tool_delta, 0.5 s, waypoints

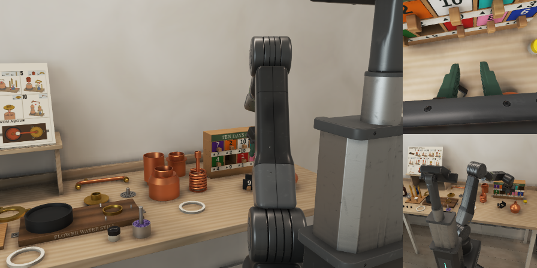R 214 391 1334, -16 88 45, 94 0 33, 30. Base. Camera 506, 0 23 97, 100 0 0

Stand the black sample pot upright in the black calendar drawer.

R445371402489500520511 B500500500
